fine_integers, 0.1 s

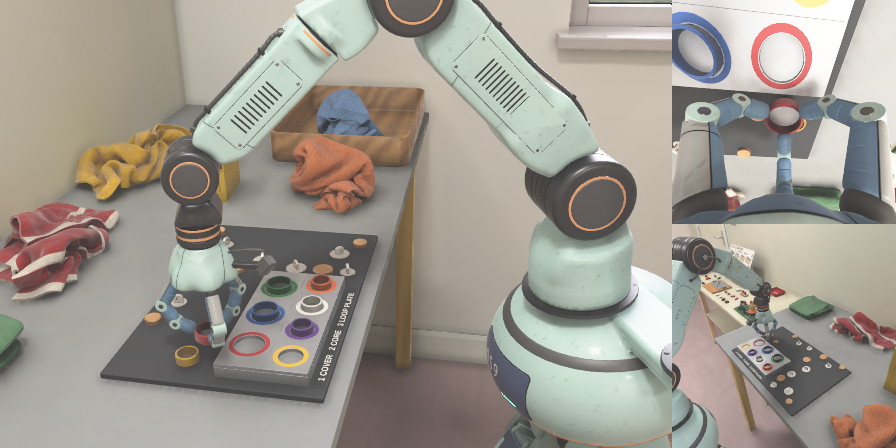R 504 -38 51, 1 0 -100, 75 67 0, 37, tips 0 -26 132, 23 13 132, -23 14 132. Base. Camera 484 840 633, -17 -88 -44, -98 20 -3
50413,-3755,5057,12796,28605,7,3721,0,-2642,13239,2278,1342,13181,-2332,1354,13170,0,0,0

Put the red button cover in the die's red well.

46950,-2774,5014,12819,28675,-17,2259,0,-2152,12985,1591,920,12825,-1646,923,12811,-16,12,0
